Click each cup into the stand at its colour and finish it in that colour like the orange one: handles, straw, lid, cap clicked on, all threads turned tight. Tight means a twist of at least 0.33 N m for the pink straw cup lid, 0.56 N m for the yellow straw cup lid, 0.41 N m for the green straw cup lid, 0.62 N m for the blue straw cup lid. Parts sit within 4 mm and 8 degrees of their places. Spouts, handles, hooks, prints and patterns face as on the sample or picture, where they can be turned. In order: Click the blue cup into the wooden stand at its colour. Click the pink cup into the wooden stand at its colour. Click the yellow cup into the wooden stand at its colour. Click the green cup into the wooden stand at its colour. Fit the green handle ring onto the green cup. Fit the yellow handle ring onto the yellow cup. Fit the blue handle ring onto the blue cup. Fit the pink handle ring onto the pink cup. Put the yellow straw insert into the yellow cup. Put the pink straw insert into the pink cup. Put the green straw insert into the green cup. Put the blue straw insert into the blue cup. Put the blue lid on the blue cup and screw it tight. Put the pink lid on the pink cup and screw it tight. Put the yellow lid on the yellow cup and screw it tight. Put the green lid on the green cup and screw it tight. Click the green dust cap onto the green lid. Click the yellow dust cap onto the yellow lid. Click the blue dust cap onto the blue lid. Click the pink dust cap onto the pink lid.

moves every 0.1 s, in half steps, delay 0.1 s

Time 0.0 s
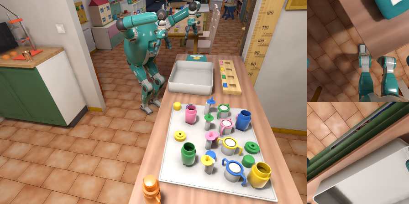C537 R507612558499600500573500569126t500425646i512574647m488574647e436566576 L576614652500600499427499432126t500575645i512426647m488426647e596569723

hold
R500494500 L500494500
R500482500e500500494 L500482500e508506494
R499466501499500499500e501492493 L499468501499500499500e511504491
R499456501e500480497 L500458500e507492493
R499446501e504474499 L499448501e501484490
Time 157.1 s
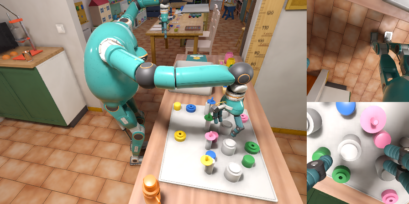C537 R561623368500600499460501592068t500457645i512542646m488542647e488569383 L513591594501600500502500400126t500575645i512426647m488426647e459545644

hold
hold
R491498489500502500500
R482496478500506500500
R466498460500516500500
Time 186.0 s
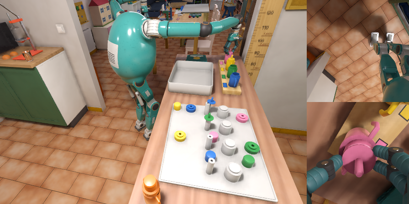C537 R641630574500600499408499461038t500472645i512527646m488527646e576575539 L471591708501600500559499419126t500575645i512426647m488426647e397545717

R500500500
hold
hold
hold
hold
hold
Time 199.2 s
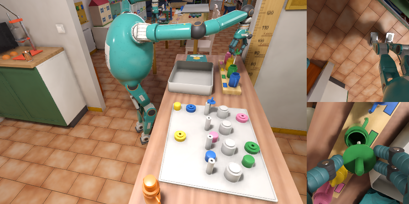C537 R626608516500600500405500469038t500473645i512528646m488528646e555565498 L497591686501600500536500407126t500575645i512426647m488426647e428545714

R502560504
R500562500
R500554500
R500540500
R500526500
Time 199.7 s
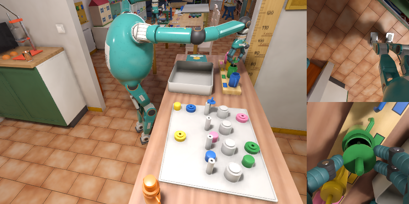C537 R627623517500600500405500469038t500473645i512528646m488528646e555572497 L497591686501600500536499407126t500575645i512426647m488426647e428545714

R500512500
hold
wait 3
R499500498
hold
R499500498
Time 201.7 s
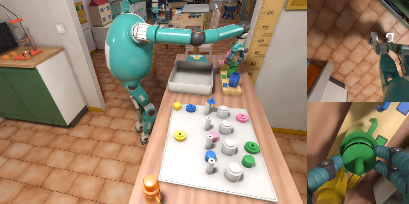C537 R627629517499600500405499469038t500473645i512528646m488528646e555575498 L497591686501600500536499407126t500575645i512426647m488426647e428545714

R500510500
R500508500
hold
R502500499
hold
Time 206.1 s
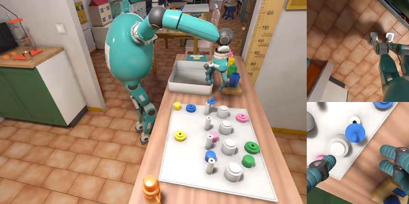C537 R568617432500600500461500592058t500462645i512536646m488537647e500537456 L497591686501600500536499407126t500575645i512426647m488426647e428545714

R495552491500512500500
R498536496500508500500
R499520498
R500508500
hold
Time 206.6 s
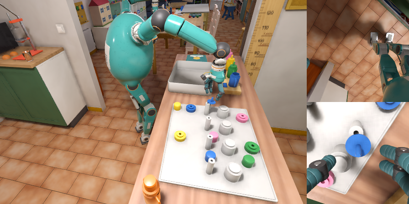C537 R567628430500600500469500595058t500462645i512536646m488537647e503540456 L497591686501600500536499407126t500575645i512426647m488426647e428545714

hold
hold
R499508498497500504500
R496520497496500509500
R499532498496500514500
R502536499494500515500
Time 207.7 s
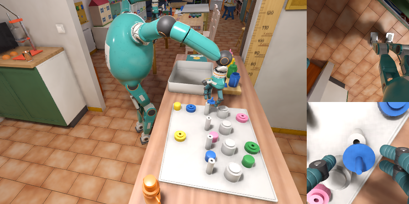C537 R566638429490599496469500595058t500462645i512536646m488537647e509546455 L497591686501600500536499407126t500575645i512426647m488426647e428545714

R500502500
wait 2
R500502500t500508500i500492500m500492500
R499504498t500512500i500488500m500488500
Rt500508500i500493500m500492500
hold
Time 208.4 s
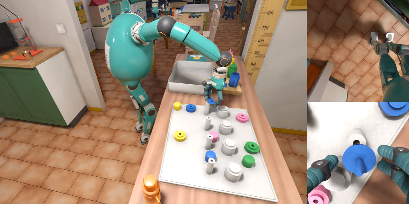C537 R566639429490599496469500595042t500470645i512529646m488529647e510547455 L497591686501600500536499407126t500575645i512426647m488426647e428545714

Rt500507499i500495499m500495499
hold
hold
Rt500506498i500494499m500494498
R500496500
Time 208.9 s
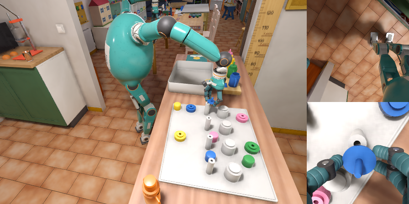C537 R566639429490599496469500595037t500473645i512527646m488527647e510547455 L497591686501600500536499407126t500575645i512426647m488426647e428545714

R500482500m500494499
R500462500t500504500i500497500m500496500
R500434500t500497502i500502501m500502502
R501430502
R498462501m500503501
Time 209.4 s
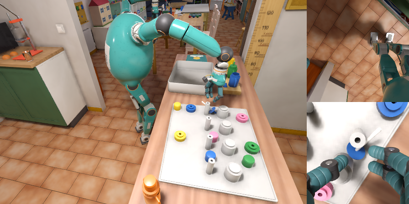C537 R566628429490599496469501595028t500477645i512522646m488522646e506542456 L497591686501600500536500407126t500575645i512426647m488426647e428545714

R500492500
hold
R500500500
hold
hold
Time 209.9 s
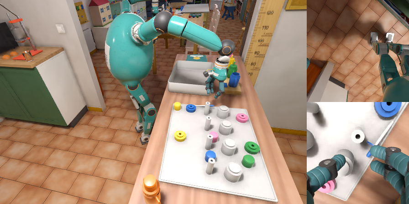C537 R566626429490599496469500595032t500475646i512524646m488524647e506542456 L497591686501600500536499407126t500575645i512426647m488426647e428545714

hold
hold
hold
R493502508504514495500t500503500i500498500m500497500
R485504515509528491500t500505500i500496500m500495500
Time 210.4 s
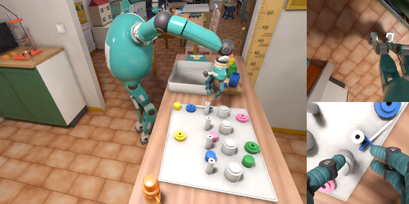C537 R566626429491600497470500595032t500475646i512524646m488524647e505541456 L497591686501600500536499407126t500575645i512426647m488426647e428545714

R482504517509536488500
R484504516511538487500t500502499i500499500m500498499
R484506516512540484500t500505498i500496499m500496499
R485508515511542483500t500502500i500499500m500499500
R484510513509542484500t500504499i500497499m500497499
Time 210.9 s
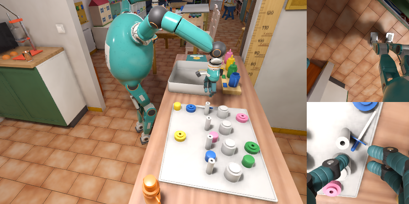C537 R562627434502600507501493600023t500480645i512520646m488520646e499536457 L497591686501600500536499407126t500575645i512426647m488426647e428545714

R486512512507540485500t500505499i500497499m500496499
R487516514507540483500t500498501i500500501m500501501
R489518513504542482500i500501501m500502501
R490522510503542480500
R491528509502538483500
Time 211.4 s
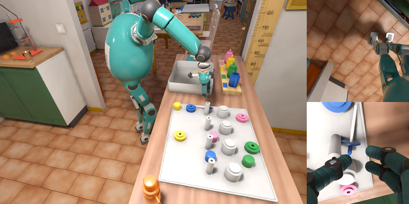C537 R559631438524597507541483590020t500481645i512519646m488518646e491528459 L497591686501600500536499407126t500575645i512426647m488426647e428545714

R494542506501522490500
R497552504500508496500
R501544502
R500528500
hold
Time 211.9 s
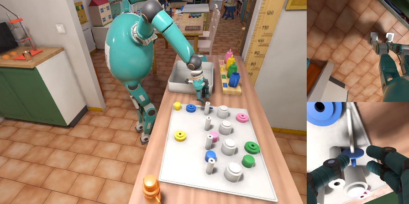C537 R558641439531595504552480583022t500480646i512519646m488519647e493531458 L497591686501600500536499407126t500575645i512426647m488426647e428545714

R500502500
hold
hold
hold
R500514500
R498528501
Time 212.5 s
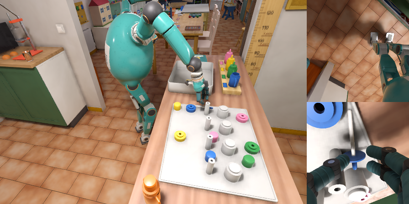C537 R558643439531595503552480583022t500480646i512519646m488519647e494532457 L497591686501600500536499407126t500575645i512426647m488426647e428545714

R498538501
R500540500
R499534498
R498522501
R498510501
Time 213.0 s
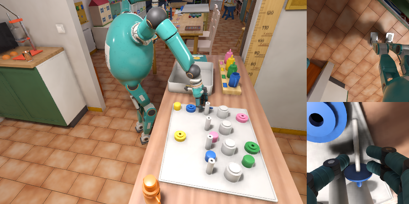C537 R557653439531595504552480583022t500480646i512519646m488519647e498537455 L497591686501600500536499407126t500575645i512426647m488426647e428545714

hold
R500502500
hold
hold
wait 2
R500502500501500502500
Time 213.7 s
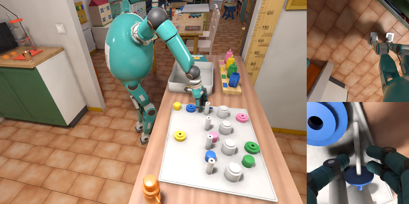C537 R557654439531595504552480583022t500480646i512519646m488519647e498538455 L497591686501600500536499407126t500575645i512426647m488426647e428545714

R499504498
R502506499
R502506499
R500506500
hold
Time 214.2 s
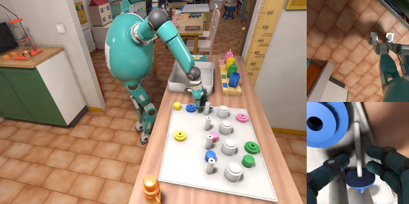C537 R557655438531595504552480583021t500481645i512519646m488519647e499539455 L497591686501600500536499407126t500575645i512426647m488426647e428545714

hold
R499504503t500504500i500496500m500496500
Rt500505500m500495500
Ri500495500m500495500
Rt500504500i500495500m500495500
R500502500t500504500i500495500m500495500
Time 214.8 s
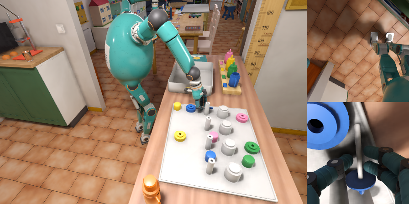C537 R557655439530595504552480583012t500486645i512515646m488515647e499539455 L497591686501600500536499407126t500575645i512426647m488426647e428545714

Rt500504500i500495500m500495500
Rt500504500i500495500m500495500
Rt500499500i500495500m500499500
Rt500499500i500499500m500498499
Rt500504498i500498498m500496498
Rt500508497i500496497m500493497
Rt500511496i500494497m500492497
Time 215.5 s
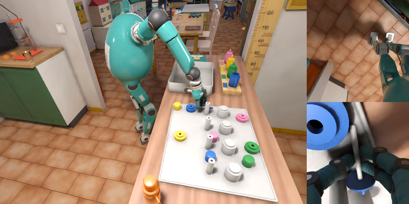C537 R557655439530595504552480583005t500488645i512509647m488511647e499539455 L497591686501600500536499407126t500575645i512426647m488426647e428545714

R500500500t500509496
Rm500492497
Ri500493498
R500496500
R501482502t500508497
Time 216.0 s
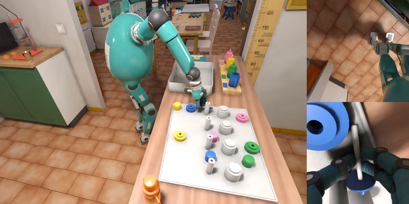C537 R557655439530595504552480583002t500490645i512509646m488510647e499539455 L497591686501600500536499407126t500575645i512426647m488426647e428545714

R503464505e480480504
R503438510
R507418512
R507414512
R509424516
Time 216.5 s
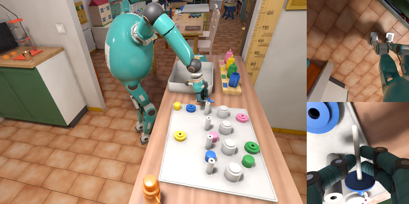C537 R558640441531595504552480583002t500490645i512509647m488510647e492529459 L497591686501600500536500407126t500575645i512426647m488426647e428545714

R518440520500498500500
R529454528501494502500
R542464539499484503500
R555472547499472503500e520512496
R566484557498462505500e533530486
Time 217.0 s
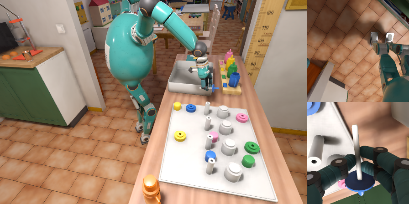C537 R564627447529595505548481586002t500490645i512509647m488510647e492524462 L497591686501600500536500407126t500575645i512426647m488426647e428545714

R575490566498454508500
R576492572498450508500
R570494578497446506500
R561494583494442506500
R553490588492440507500
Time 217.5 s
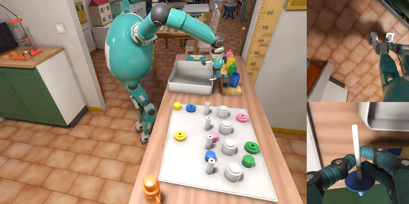C537 R583624466518597514507485599002t500490645i512509647m488510647e504536458 L497591686501600500536500407126t500575645i512426647m488426647e428545714

R546488591492440507500
R539488595491440505500
R531488599490440503500
R527488599490438503500e570560532 Le502500499
R522488602490438503500
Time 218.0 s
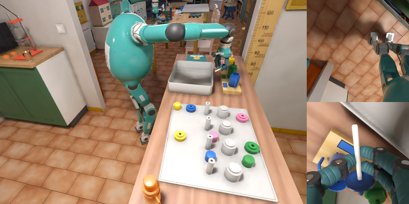C537 R595621491505599513453491588002t500490645i512509647m488510647e522556459 L497591686501600500536500407126t500575645i512426647m488426647e428545714

R520486603491440500500
R519486601491444500500
R519486601491448500500
R518488600492452498500
R517488593494456497500
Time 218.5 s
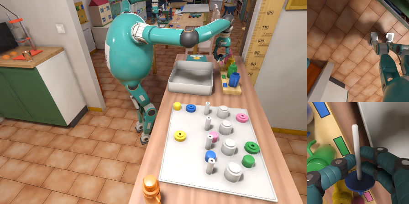C537 R601617519499600505413497550002t500490645i512509647m488510647e541568474 L497591686501600500536500407126t500575645i512426647m488426647e428545714

R514490579495466498500
R512492564497476499500
R509494545499484498500
R504496528499490498500
R502498512
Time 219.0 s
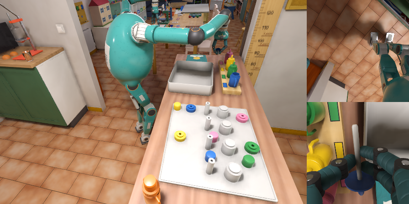C537 R604614539500600500403500522002t500490645i512509647m488510647e551570489 L497591686501600500536500407126t500575645i512426647m488426647e428545714

hold
hold
Ri500492496m500493497
R498500501
R493498513503498501500
